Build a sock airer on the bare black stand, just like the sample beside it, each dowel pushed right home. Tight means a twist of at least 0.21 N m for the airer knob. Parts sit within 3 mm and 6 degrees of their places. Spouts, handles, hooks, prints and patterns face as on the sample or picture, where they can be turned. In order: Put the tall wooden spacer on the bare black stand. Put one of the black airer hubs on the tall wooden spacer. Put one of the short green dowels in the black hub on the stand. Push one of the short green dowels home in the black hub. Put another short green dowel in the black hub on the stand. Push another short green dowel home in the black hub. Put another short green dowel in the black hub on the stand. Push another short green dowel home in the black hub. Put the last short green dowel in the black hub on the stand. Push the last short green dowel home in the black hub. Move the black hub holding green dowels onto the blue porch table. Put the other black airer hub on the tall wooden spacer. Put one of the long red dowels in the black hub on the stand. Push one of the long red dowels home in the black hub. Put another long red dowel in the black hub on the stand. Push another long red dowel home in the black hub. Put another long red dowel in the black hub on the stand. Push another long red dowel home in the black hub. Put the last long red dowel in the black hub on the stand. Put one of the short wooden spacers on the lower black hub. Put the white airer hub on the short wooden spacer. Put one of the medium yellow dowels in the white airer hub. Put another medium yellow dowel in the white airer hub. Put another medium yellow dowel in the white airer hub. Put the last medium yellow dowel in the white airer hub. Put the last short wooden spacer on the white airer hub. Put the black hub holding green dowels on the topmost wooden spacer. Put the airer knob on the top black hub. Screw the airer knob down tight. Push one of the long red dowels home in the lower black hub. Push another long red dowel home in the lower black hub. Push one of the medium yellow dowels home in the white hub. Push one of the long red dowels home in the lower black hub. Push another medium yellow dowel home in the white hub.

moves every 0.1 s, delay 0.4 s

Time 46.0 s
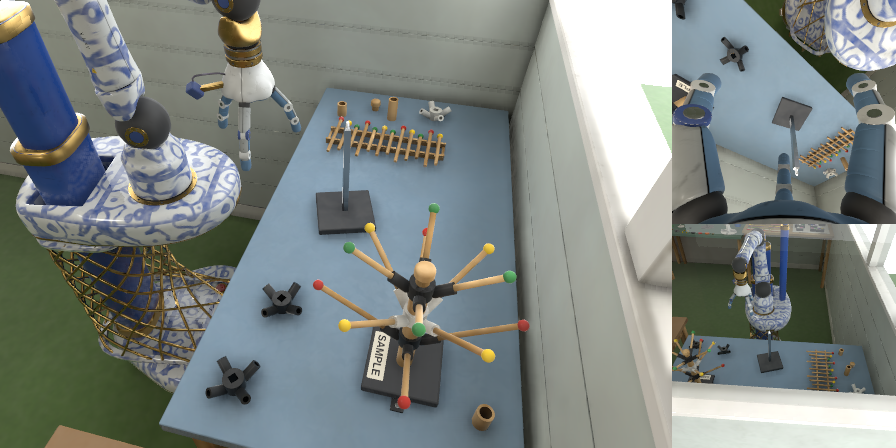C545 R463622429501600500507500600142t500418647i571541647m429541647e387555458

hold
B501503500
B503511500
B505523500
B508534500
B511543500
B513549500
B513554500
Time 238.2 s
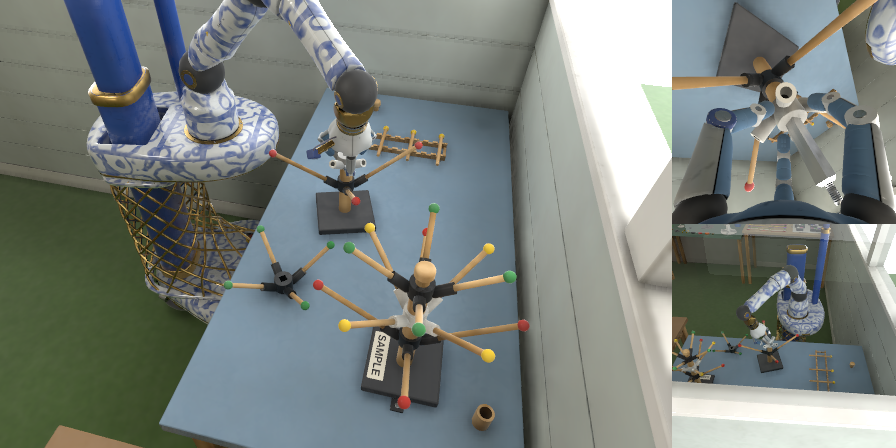C545 R507655456498590544491456589050t500479646i534519647m466519647e464576492

R501453491497509505500t500505498i495497497m505497497
R505456501496514507500t500499500i498499500m502499500
R510466512495517509500t500501500i498499500m502499500
R518482524493520509500t500506498i491495497m509495497
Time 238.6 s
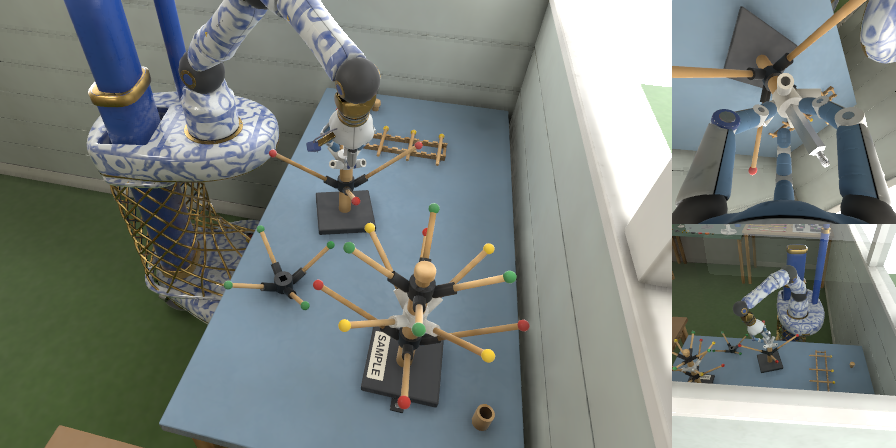C545 R507647452498590544491456589031t500482647i523513647m477513647e464576490

R524497534492523509500t500513494i483490491m517490491
R528511542492525509500t500497501i499500501m501500501
R528520546492525508500m495503504e505493538
R524527548492526507500e502493539
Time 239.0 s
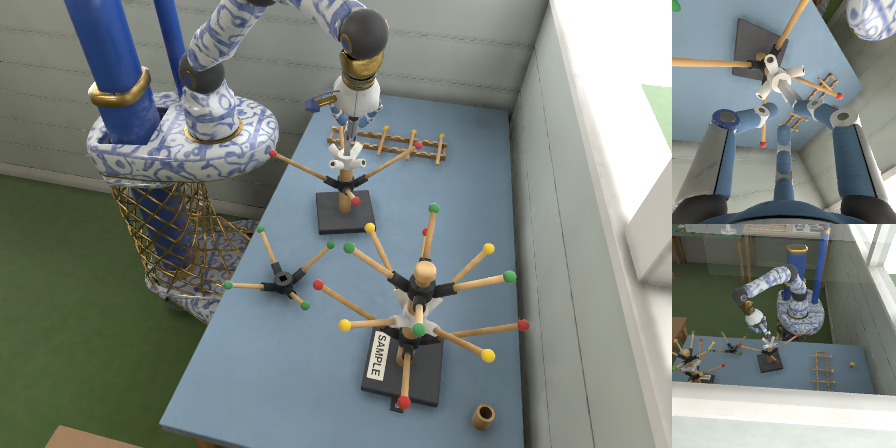C545 R510629451497592539513462592025t500483646i519511646m481511646e463575492

R519530549492527506500e498493538
R514532548493527505500e496493536
R512533548493527504500e496495534
R510534549493527504500
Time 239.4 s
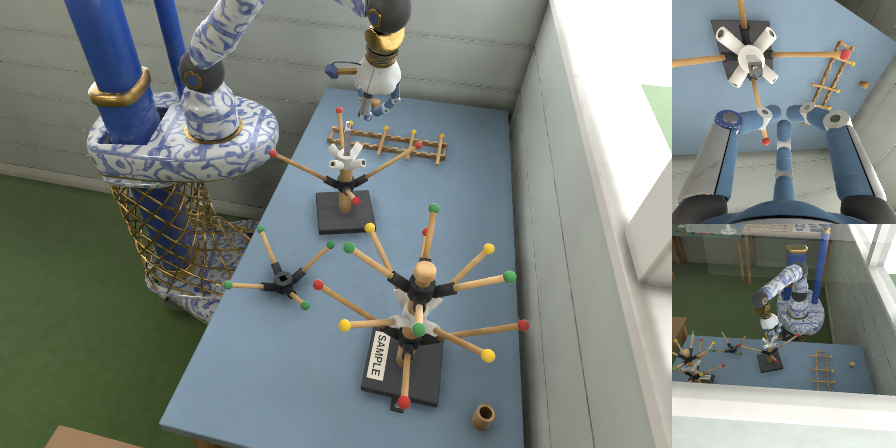C545 R521633468496596529549476584013t500485645i513507645m487507645e465571506

R509535549493527504500
R509536549493527503500
R509536549494527502500
R509536548494526501500
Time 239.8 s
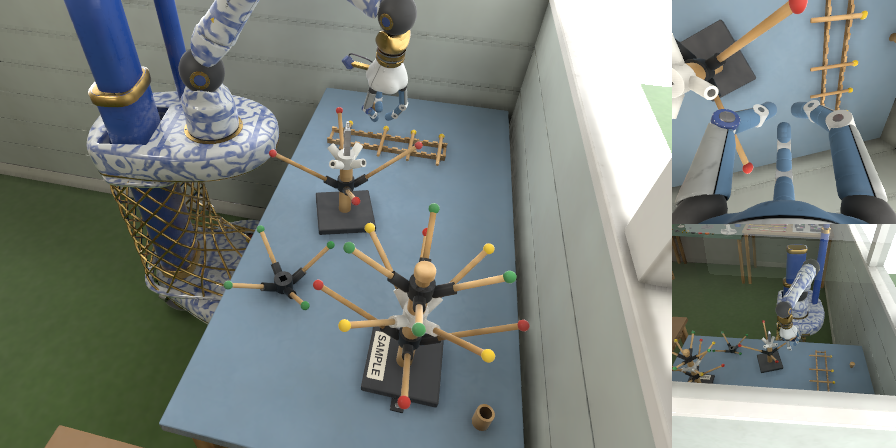C545 R527645486498598521576488564020t500482647i515509646m485509646e464569522

R509537546494525501500e507516538
R508537544495524500500e507520538
R506535540495522500500
R505531530496517499500
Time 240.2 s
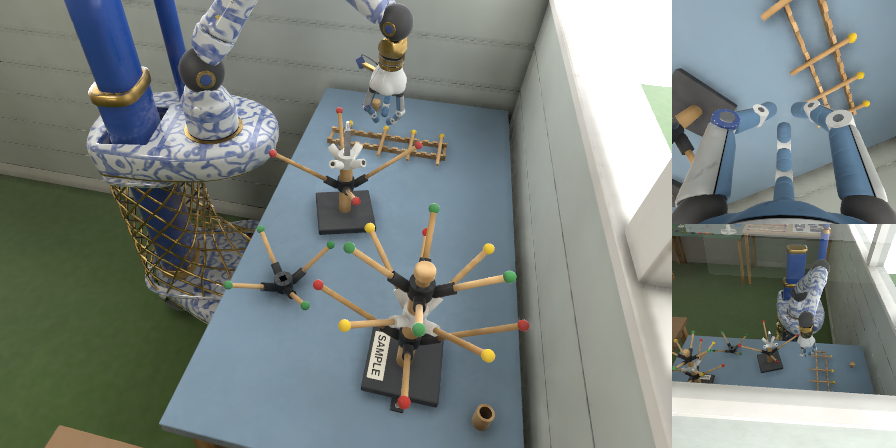C545 R532662510499599511597499524020t500482647i516509646m484509646e464571536

R504528522498512499500
R502521512499507500500
R501514505500503500500
R500507502
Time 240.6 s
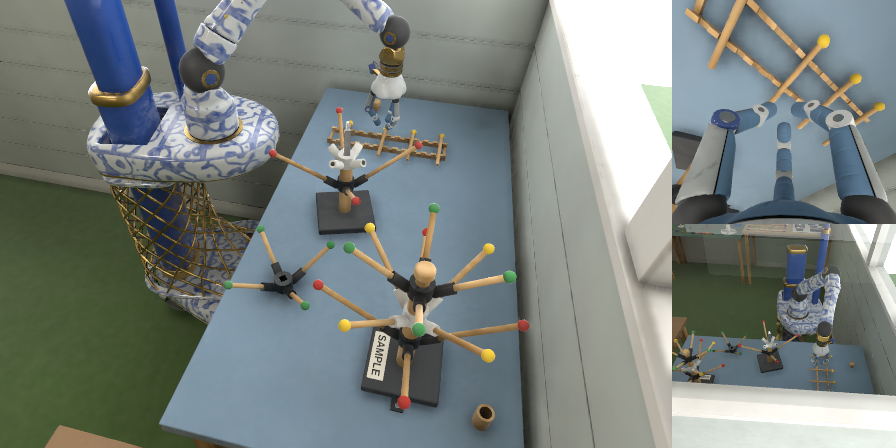C545 R535677527500600504600501493020t500482647i516509646m484509646e467579551

hold
hold
hold
hold
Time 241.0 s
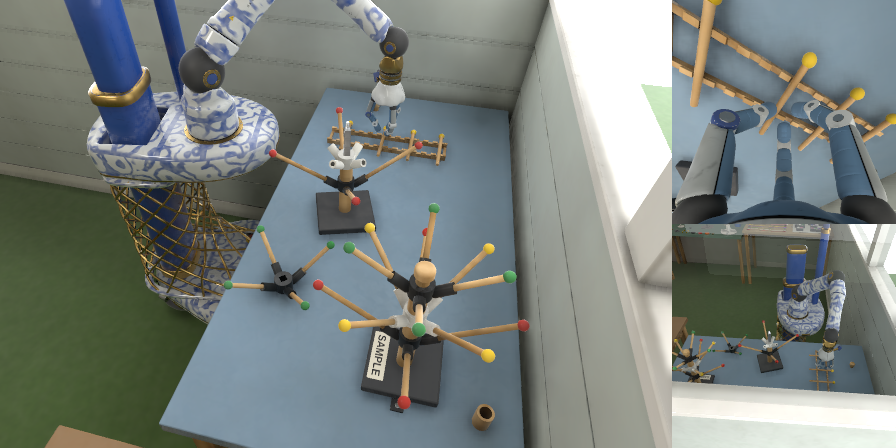C545 R536688535500600500597501477020t500482647i516509646m484509646e470584556

R501505500500501499500
R501511500
R501514500501501499500
R501514499
R501512499
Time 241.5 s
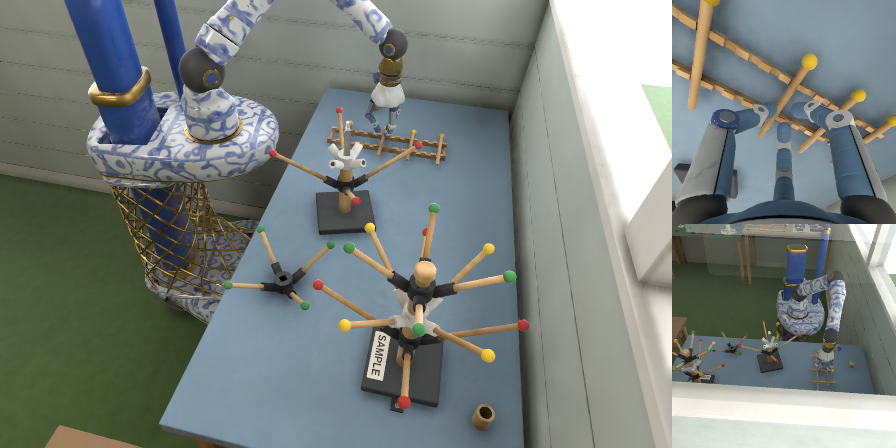C545 R536689535500600501597500477020t500482647i516509646m484509646e470584556

R500510500
hold
R500501500
hold
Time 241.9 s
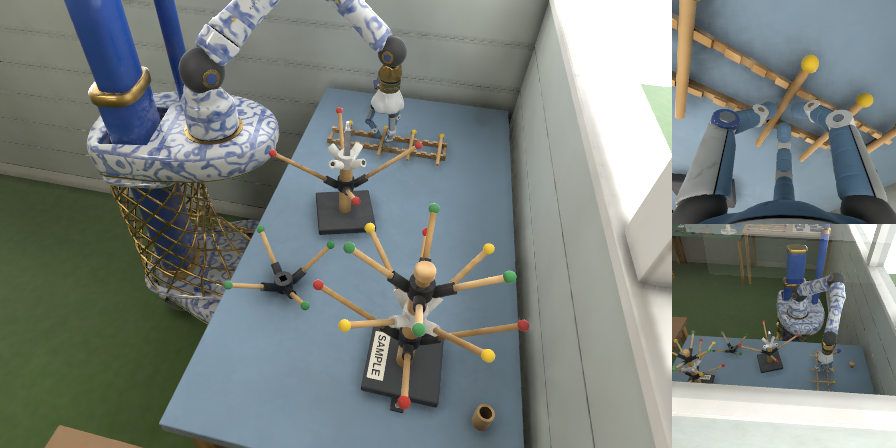C545 R537694535501600501597499476020t500482647i516509646m484509646e472586556

R500500500
Rt500503500i498499500m502499500
Rt500505500i496497500m504498500
Rt500505500
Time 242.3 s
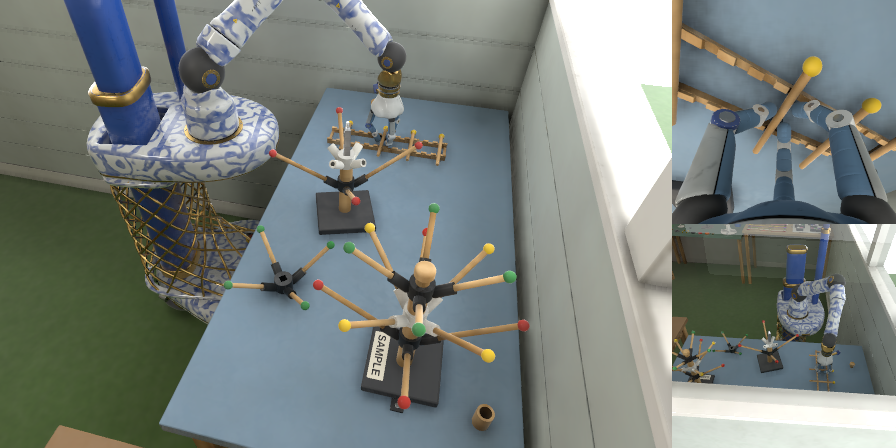C545 R537697535501600501597499476020t500482647i516509646m484509646e473587556

Rt500499500i496497500m504497500
Ri501500500m504497500
Rm505497500
Rm505497500
Rt500508497i491495496m507495496
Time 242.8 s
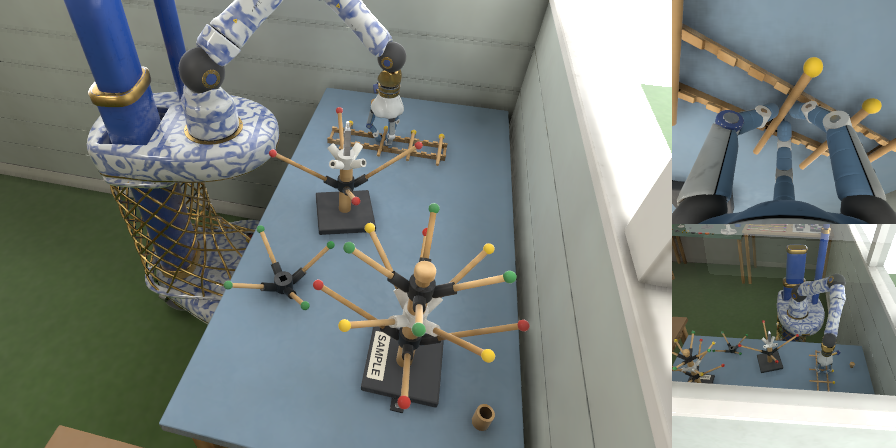C545 R537697535501600501597499476015t500485647i513508647m487508647e473587556

Rt500515493i483490490m513491490
Rt500519490i479487486m518488485
Ri483489488
hold
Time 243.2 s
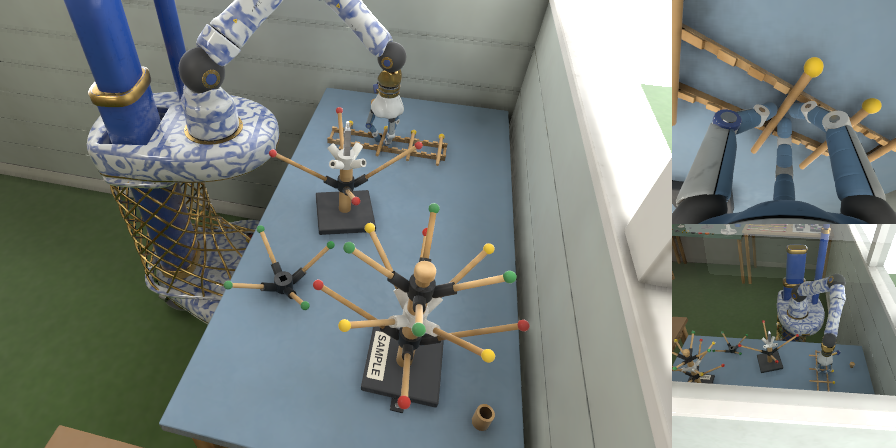C545 R537697535501600501597499476013t500482647i513508647m491506647e473587556

hold
R500494500
R500487499
R499478497501500500500
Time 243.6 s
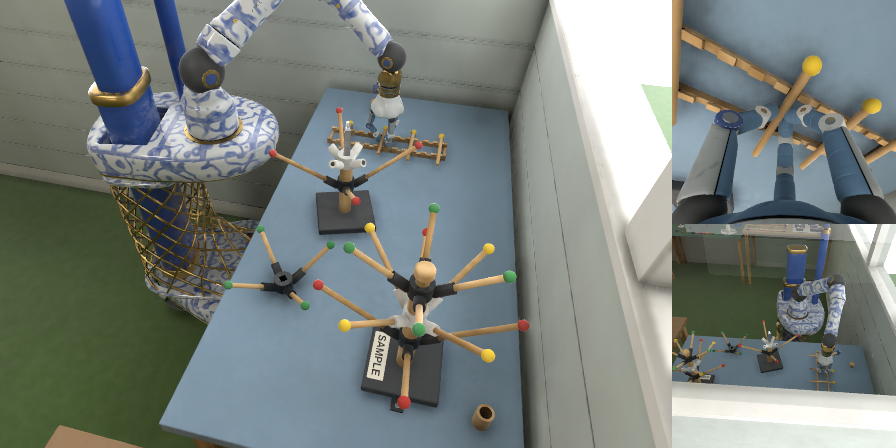C545 R537697535501600501597499476004t500485646i506505644m495505645e473587556

R499471493503501500500e490485493
R497465482507503500500e492482482
R496463472511505500500e495480470
R495460462515507500500e497480460
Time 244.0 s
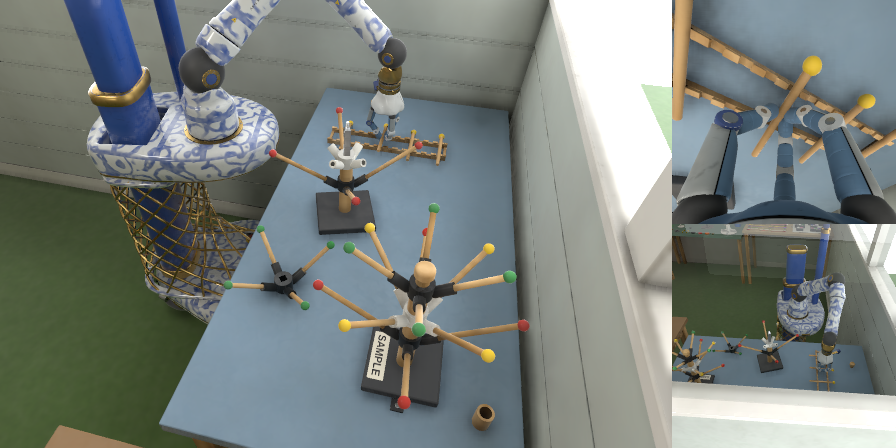C545 R537693535501600502597499476004t500485646i506505644m495505645e472586556

R495458457517507501500e500485457
R494458453518507502500e503491456
R494459452519508502500e506497456
R493460451520508503500e509502455
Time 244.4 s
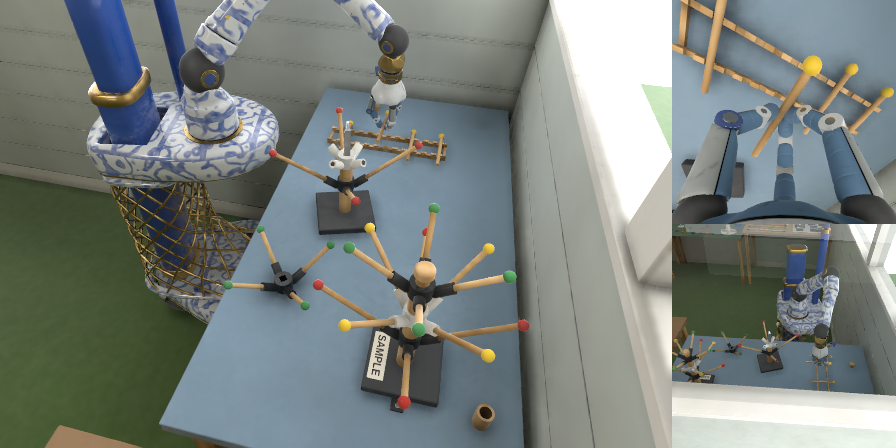C545 R536678526502599514596502470004t500485646i506505644m495505645e469578548

R493462452519507503500e512507455
R494465454518507503500e512511456
R494470459516506503500
R493477465514504503500
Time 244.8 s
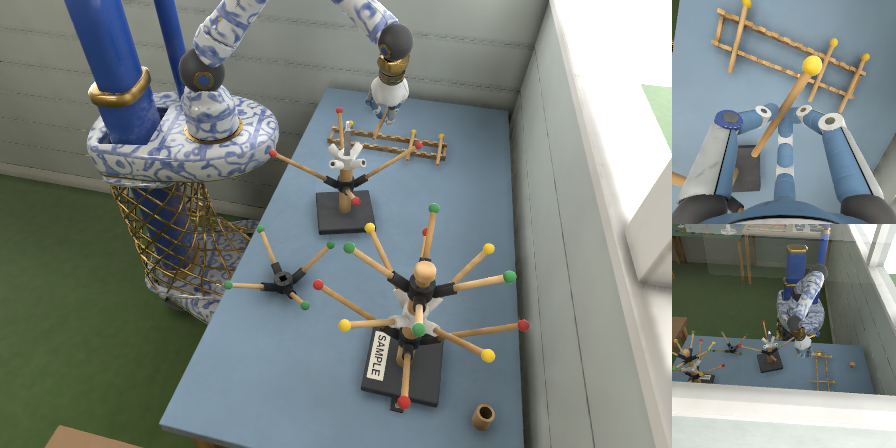C545 R533659507504592539592513462004t500485646i506505644m495505645e469574530

R494485472511503503500
R495493481507502502500e500508476
R496498488504501501500e497503483
R497499494
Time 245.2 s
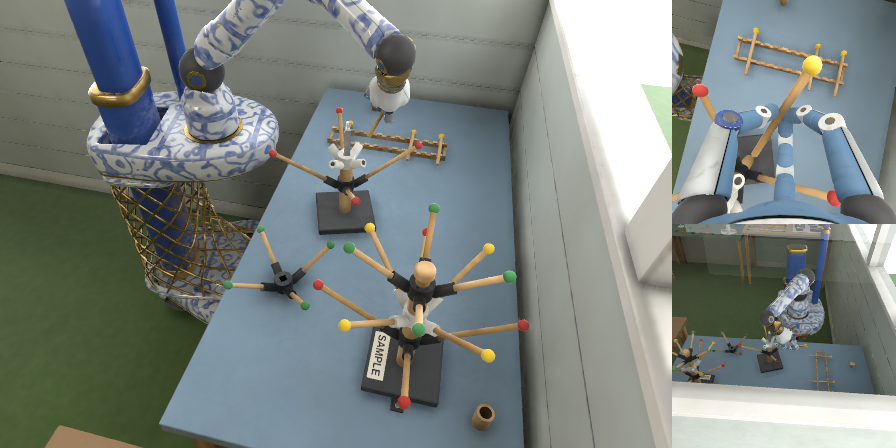C545 R530644488505580560587527458004t500485646i506505644m495505645e473577511

hold
hold
hold
hold
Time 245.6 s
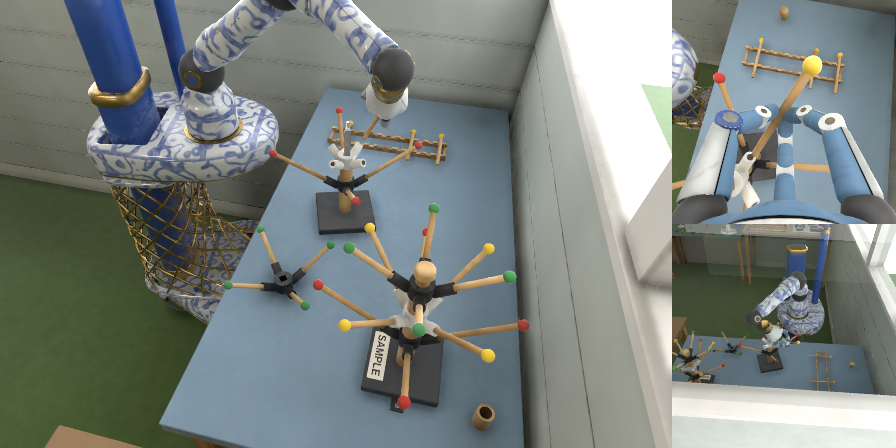C545 R528641481504574567585532459004t500485646i506505644m495505645e474581501

R499502499501501500500
R497503498502501499500
R496504497503501499500
R496504497502501499500
R496505496501501499500
R496504496e496499494
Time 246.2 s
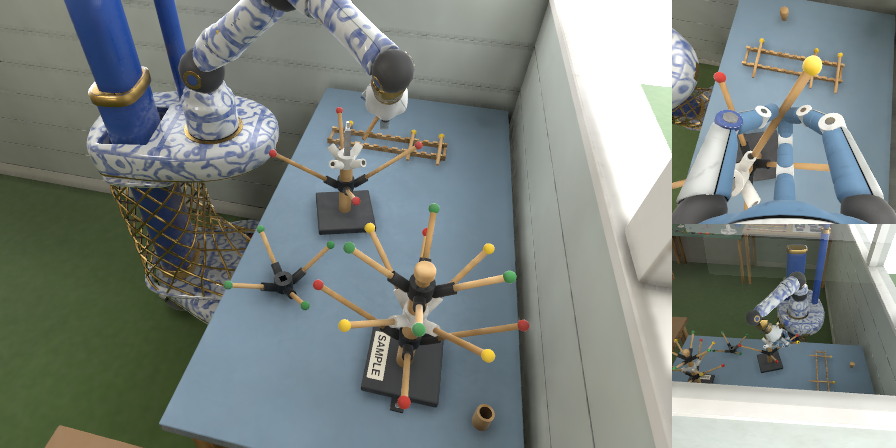C545 R528641481505573568585533459004t500485646i506505644m495505645e474581500

R497503497e495498493
R497502497e496499494
hold
hold
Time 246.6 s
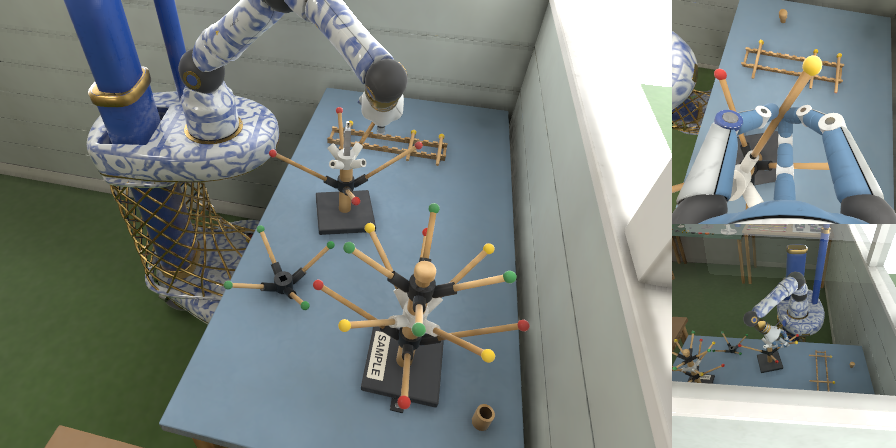C545 R526643480507571570585532459004t500485646i506505644m495505645e473581498

hold
hold
R497502497
R495504495500499500500
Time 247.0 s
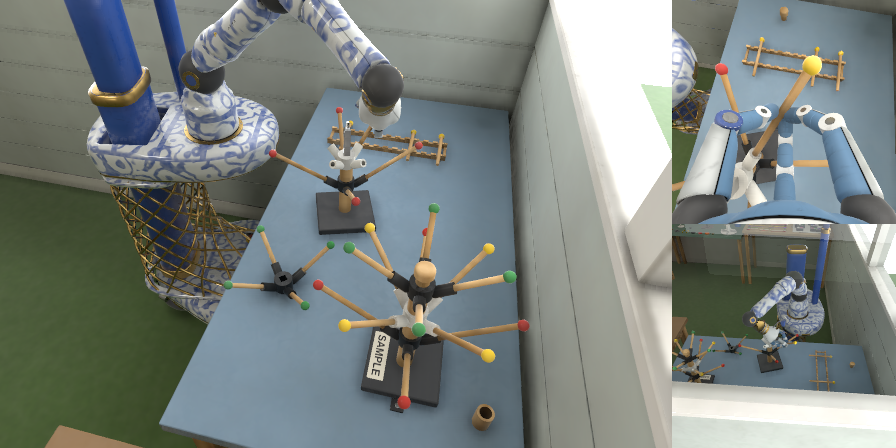C545 R525644478507571570585532459004t500485646i506505644m495505645e471580496

R494506493
R494506493
R494505494
R496504496
R498502498
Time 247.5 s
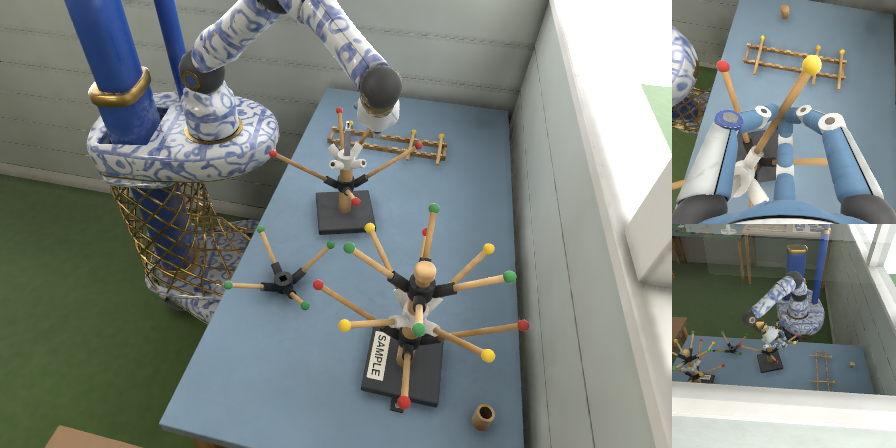C545 R524645477507571570585532459004t500485646i506505644m495505645e471581496

hold
hold
R500500499500499499500t500509496i492494495m508494494
Rt500499500i499500500m500499500
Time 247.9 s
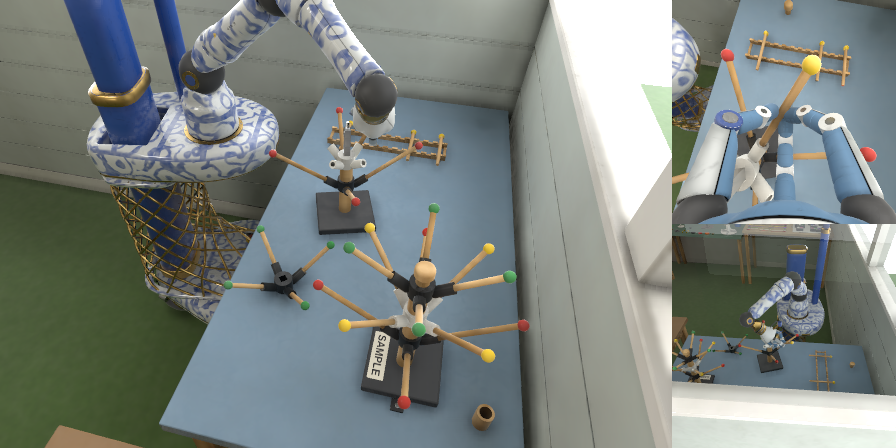C545 R522647475506571570585532459004t500485646i506505644m495505645e471581494

Ri501500500m499500500
R500499499500501501500t500499500i501501500m499501500
R500496497t500499499i502501499m499501499
R499493493t500498499m498501499
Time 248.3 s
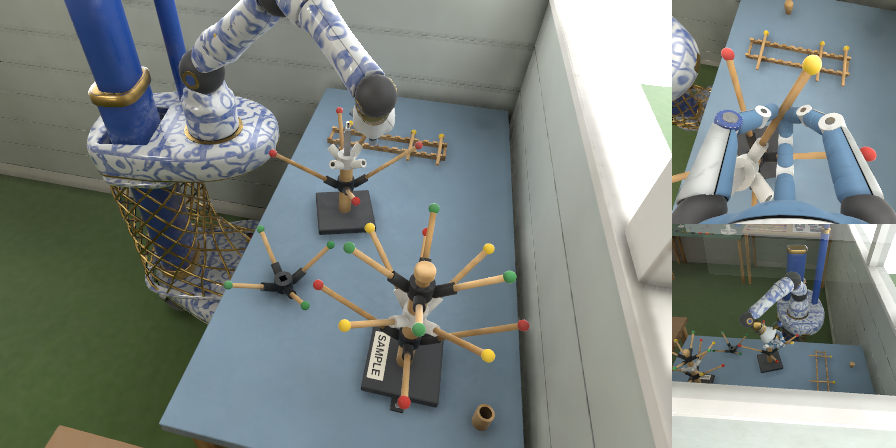C545 R522647475506571570586532460005t500484646i506505644m495505645e471581494

R499491491
R499491492t500500501i504502501m494502501
R500494496t500501501i505502503m493502502
Ri505502503m494502502
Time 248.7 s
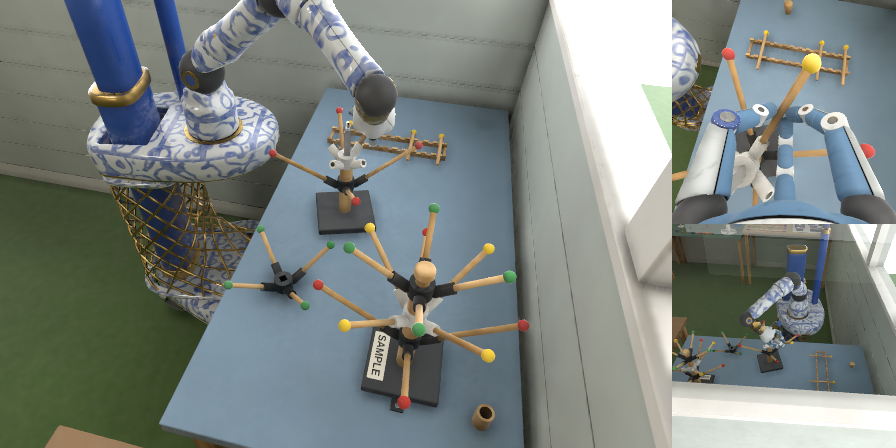C545 R522647474506571570585532459009t500482647i508506644m493507645e471582494

R500500500i504501502m496501501
hold
R500499499
R500495497
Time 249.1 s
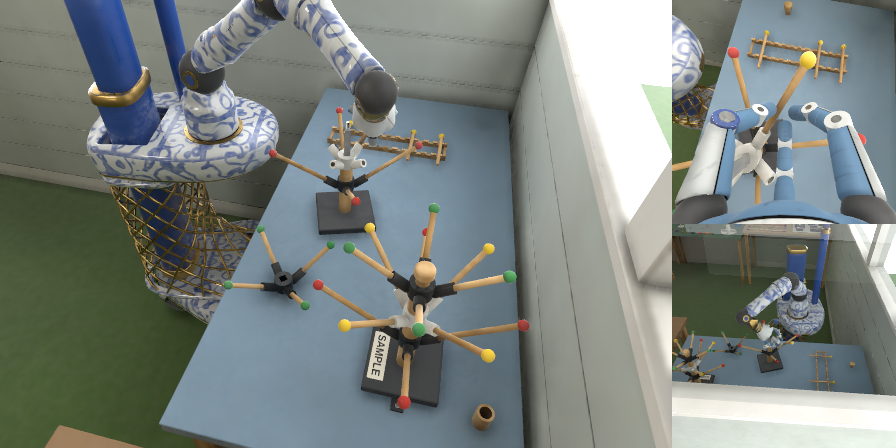C545 R521643471506571570585532459017t500481647i513508645m487508646e471582492

R501491496499500500500
R506483502497499500500e494493500
R513476510494499500500
R521472521491498499500
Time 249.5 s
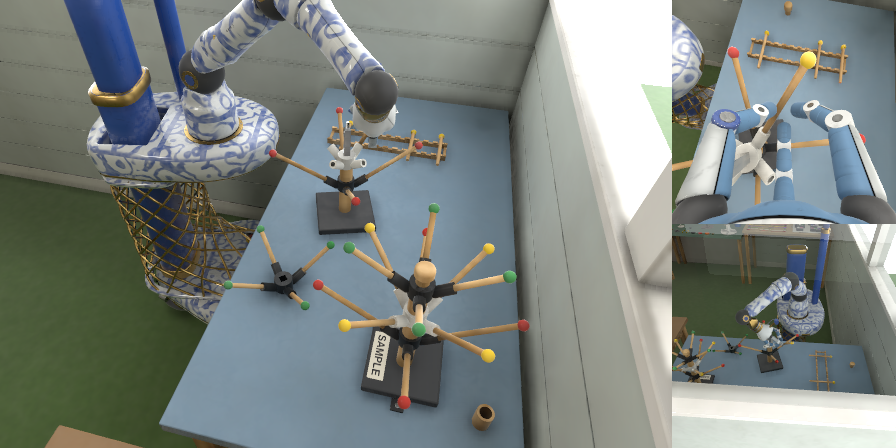C545 R521643471506571570585532459020t500482647i515509647m484509646e471582492

R527474531489497499500
R529485539486496499500
R530498543484495498500
R528515544484494498500
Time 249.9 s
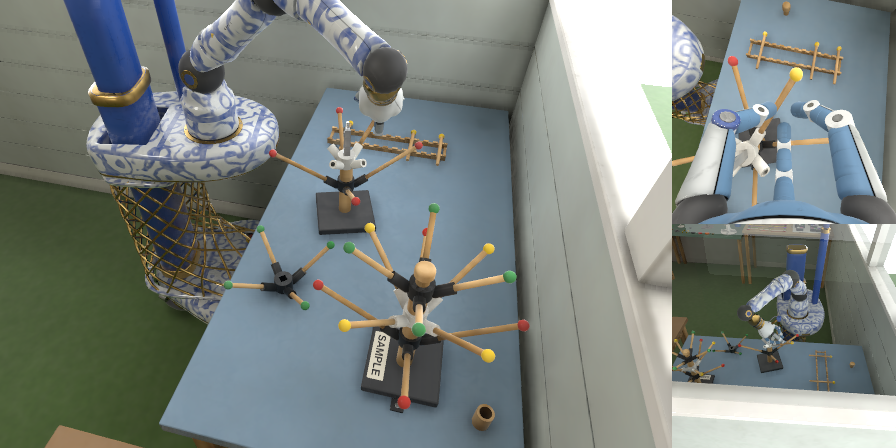C545 R525635473506576565586530458020t500482647i515509647m484509646e469580492

R525530544485494498500
R521539542486494498500
R517542539486494498500
R516545538486494498500
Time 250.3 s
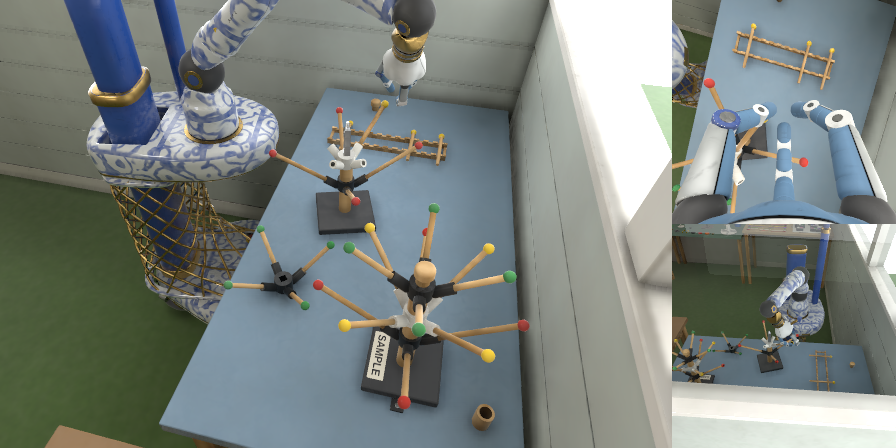C545 R538631489503588548589519459020t500482647i515509647m484509646e470576505

R516546537487494498500e509510534
R516546536487495499500
R515547536487495499500
R513546533489495499500
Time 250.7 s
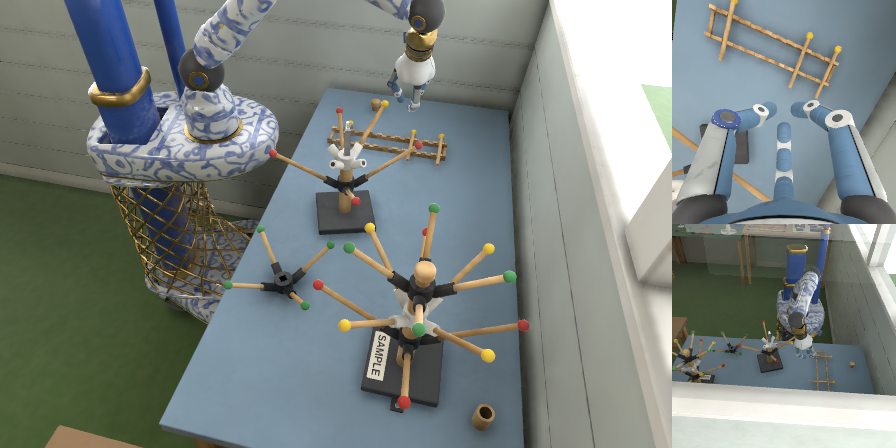C545 R546646505502595532593510464020t500482647i515509647m484509646e472575519

R512545529490495500500
R509540521492496500500
R506534515495498499500
R503524508498499499500
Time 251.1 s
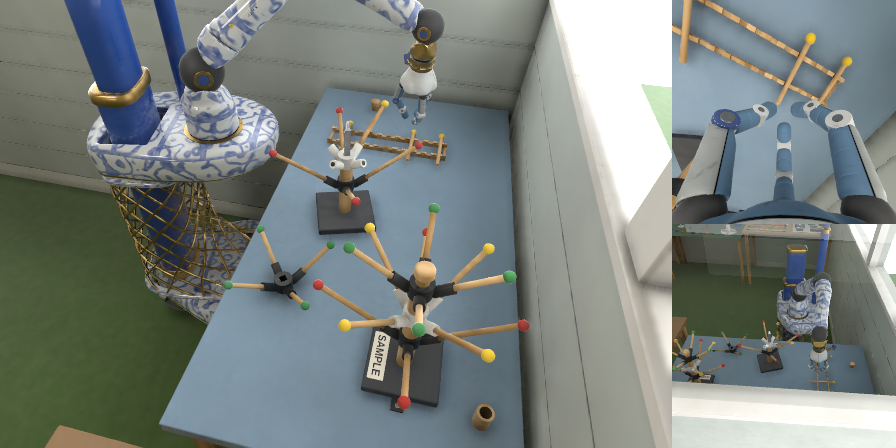C545 R553670522501599511596502471020t500482647i515509647m484509646e477581533

R501515504499499500500
R500507501
hold
hold
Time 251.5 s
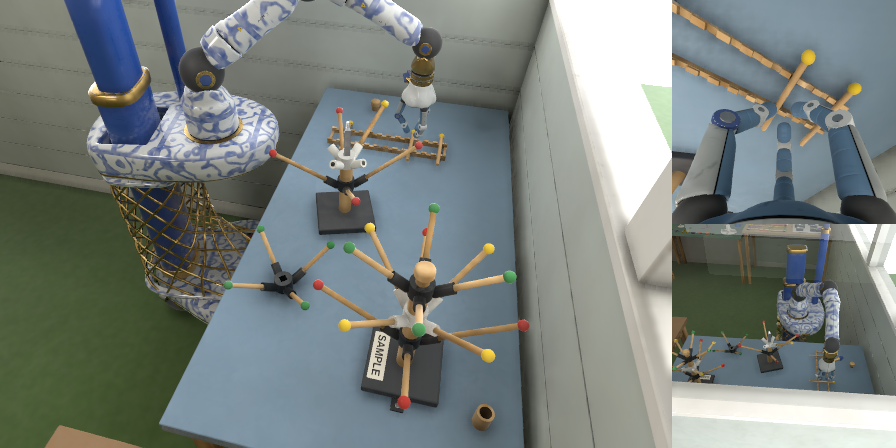C545 R557686530501600501597500476020t500482647i515509647m484509646e482591542

R500499499
hold
hold
hold
R501504499500501499500
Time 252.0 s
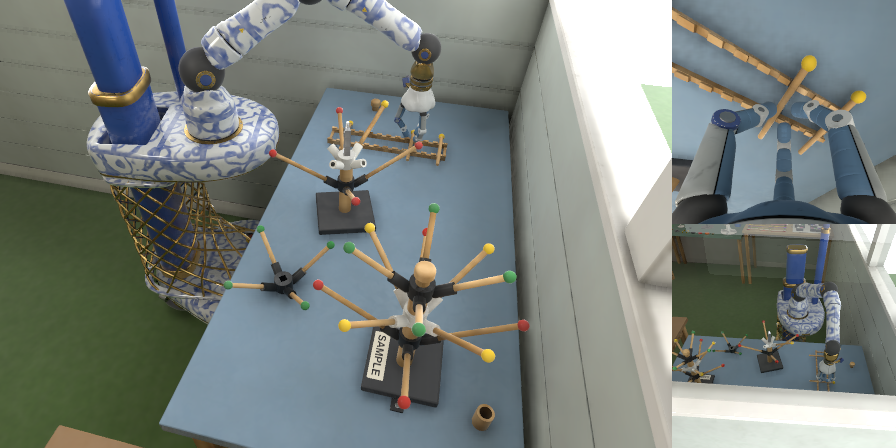C545 R557689531500600501597500476020t500482647i515509647m484509646e484593543

R502510499
R501513499
R501513499500500499500
R500512500
R500510500
hold
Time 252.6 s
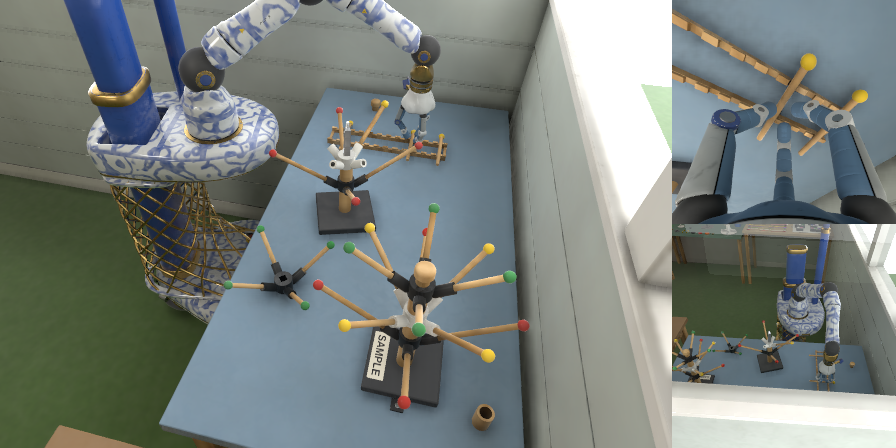C545 R557691530501600501597499475020t500482647i515509647m484509646e484594543

R500501500
hold
hold
Rt500506500i496497500m504498500
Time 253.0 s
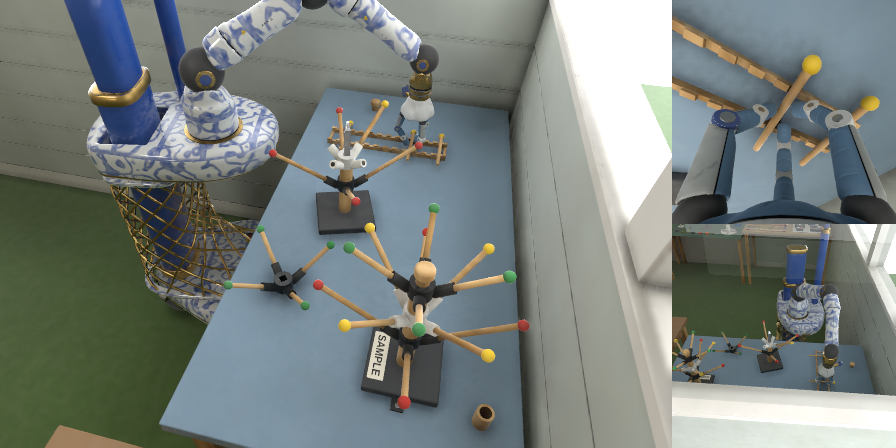C545 R557696530502600500597498475020t500482647i515509647m484509646e485596543

hold
Rt500501500i495497500m504498500
Rt500499499i500500499m504497500
Ri501500499m504497500
Rm504497500
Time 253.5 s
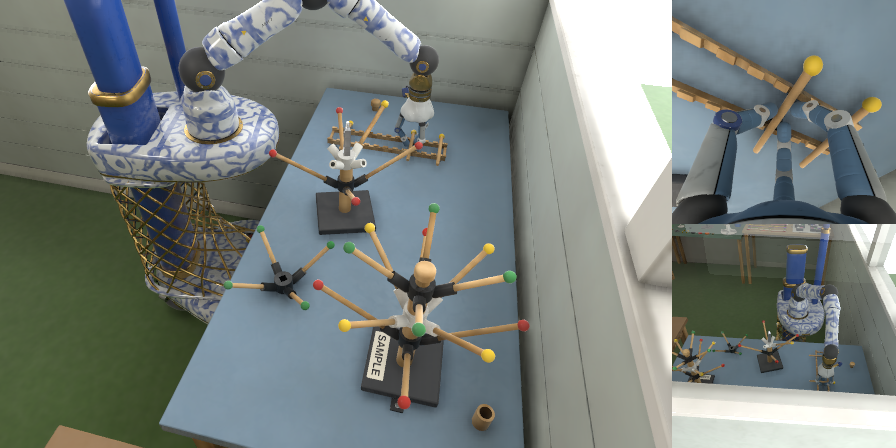C545 R557696530502600501597498475016t500484647i514508647m486509647e486596543

Ri500499500m501499499
Rt500508497i492495496m508495495
Rt500515493i484491491m515490490
Rt500518490i480488487m519488486
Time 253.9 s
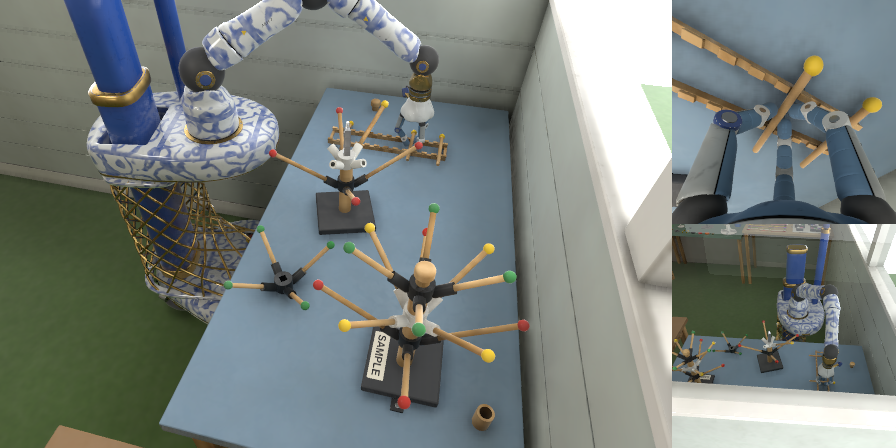C545 R557696530502600501597498475013t500483647i513508646m490507647e486596543

Rt500517491
hold
hold
R500495500
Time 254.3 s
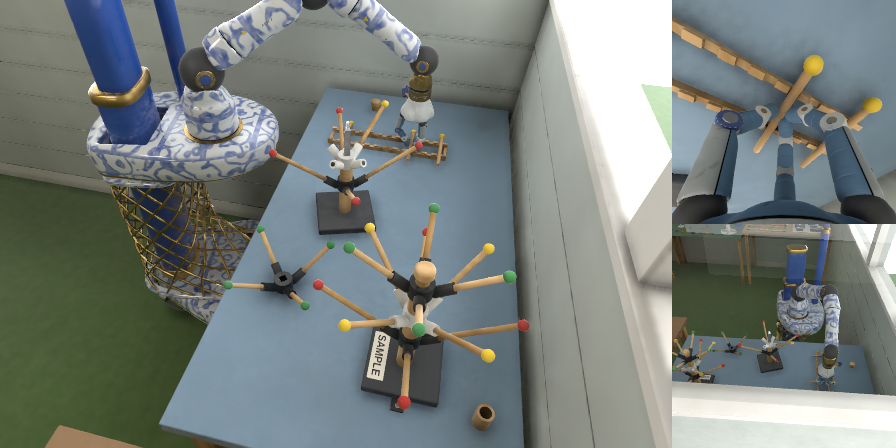C545 R557696530502600501597498475005t500485646i507505644m495505645e486596543

R500488500
R499477497500502500500
R499469493500505499500e490485500
R497464483501511497500e486480497
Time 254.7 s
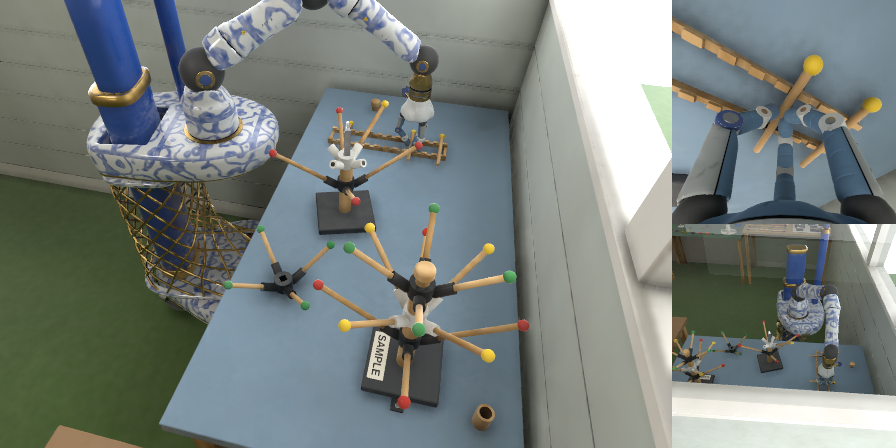C545 R557696530502600501597498475003t500486646i506505643m496505644e485596543

R495462472501518494500
R493460461501524493500
R492458455502527492500
R492458453503529491500
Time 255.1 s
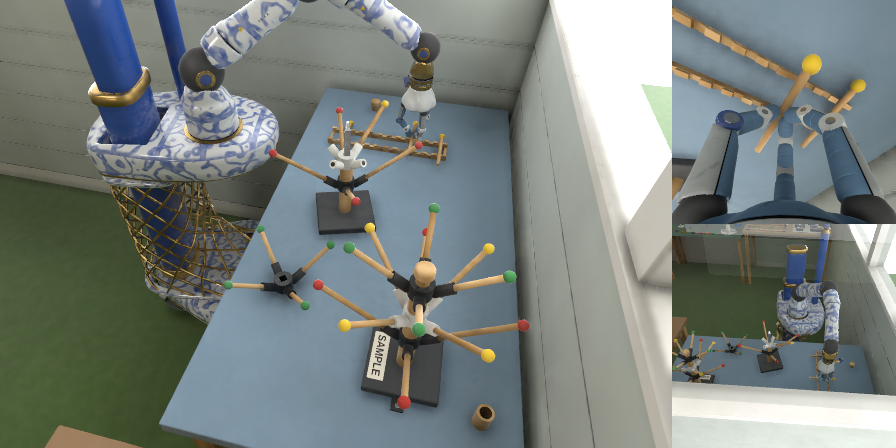C545 R557685528504600501595497470003t500486646i506505644m496505644e483591543

R491459453504530490500
R489461452505530490500
R487463450507530490500
R485467448509530488500e480483484
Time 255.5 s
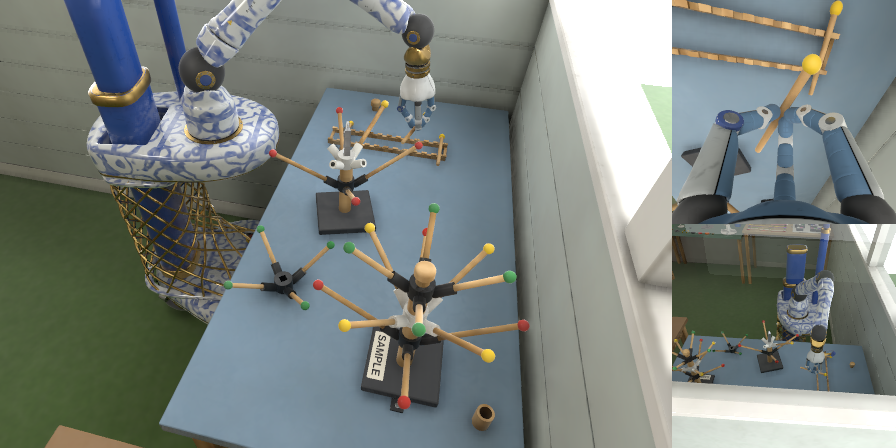C545 R555668511515599500578488438003t500486646i506505644m496505644e475580538

R482471447510530487500
R481476446511530487500
R480481443512530487500
R479486443514528486500
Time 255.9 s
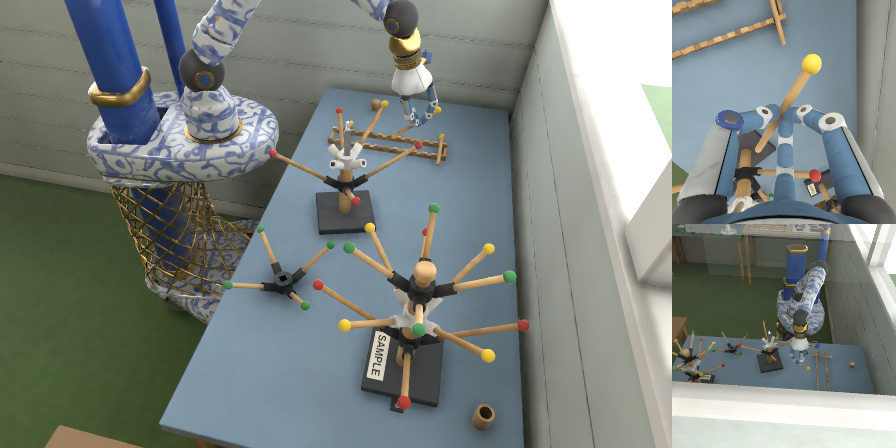C545 R551653493528596500546486412003t500486646i506505644m496505644e465571531

R479490444515527486500
R479495449514524487500
R480499455513520489500e500502480
R482501463511516490500
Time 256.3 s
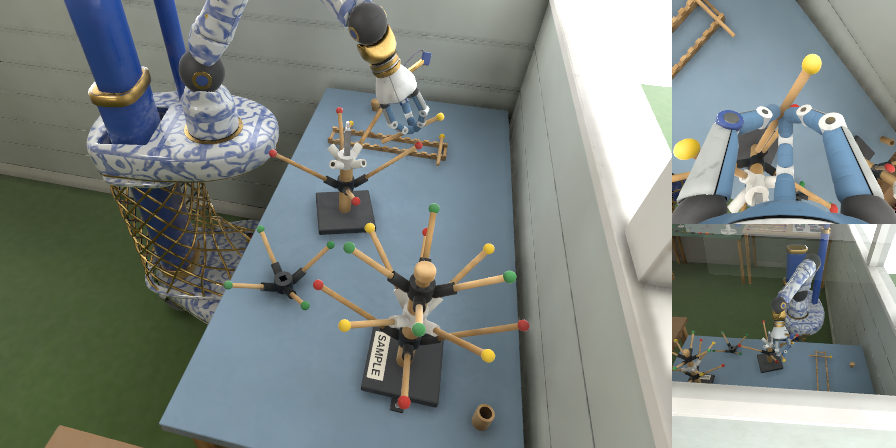C545 R542642466548588499496501400003t500486646i506505644m496505644e457565523

R485502472509512492500
R488503484506507495500
R491504492503504498500
R495503498501502499500
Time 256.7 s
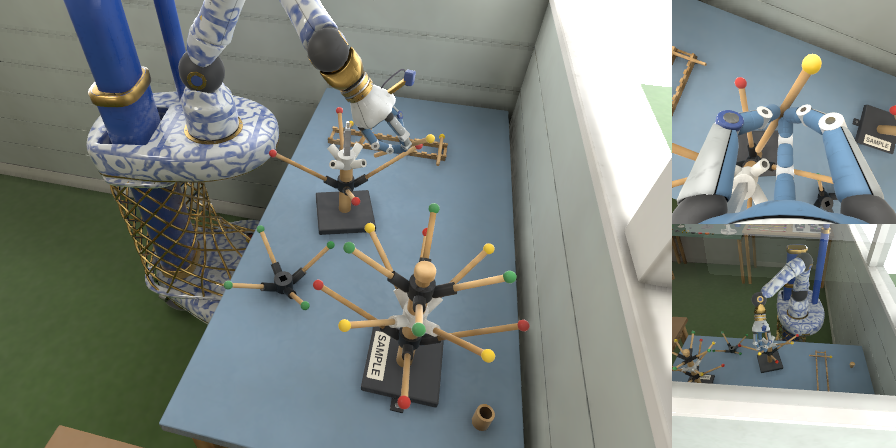C545 R535639447561579498468523408003t500486646i506505644m496505644e455564513

hold
hold
hold
hold
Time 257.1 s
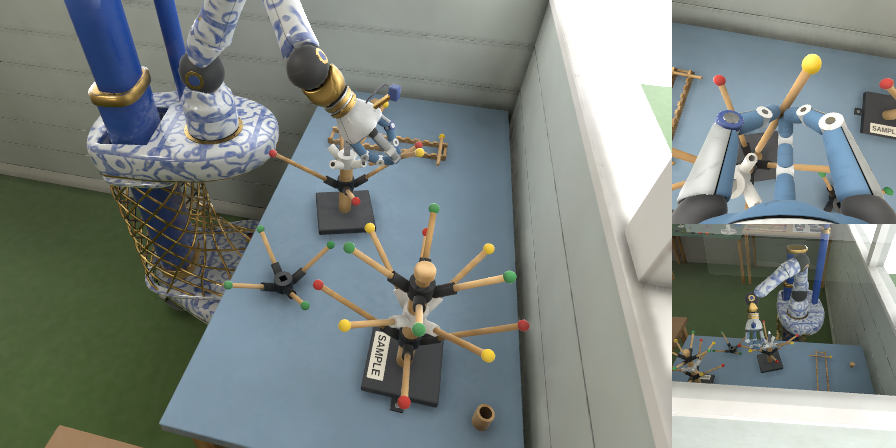C545 R530641438567574497459535416003t500486646i506505644m496505644e455565508

R498501502501500501500
R496502504
R494502505501501501500
R494503505501501501500
R495503504
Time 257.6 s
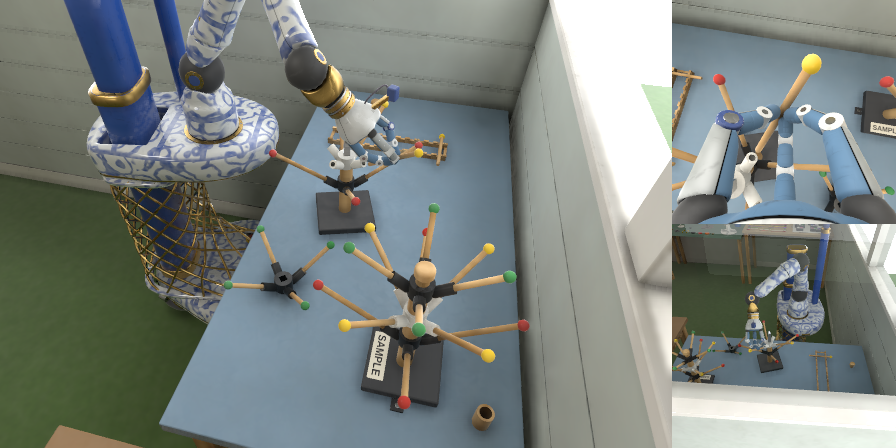C545 R529641438568574497459535416003t500486646i506505644m496505644e454565508

R496503503
R496503503
R496503503
hold
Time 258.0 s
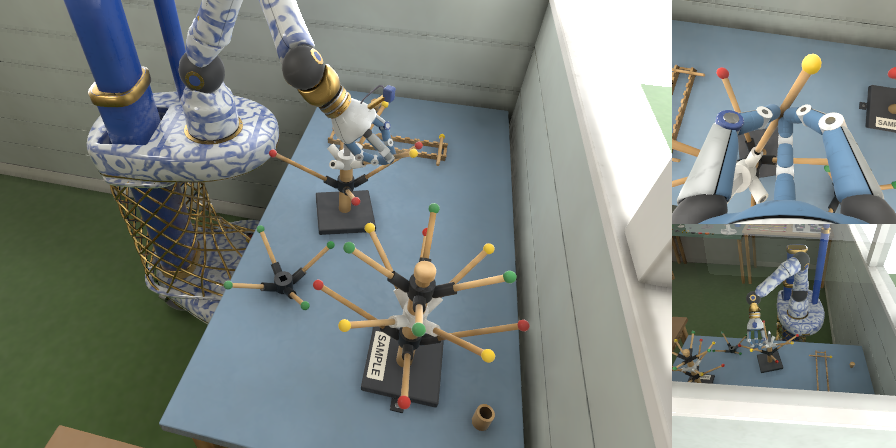C545 R527642440567575498457536417003t500486646i506505644m496505644e453564509

hold
hold
hold
hold
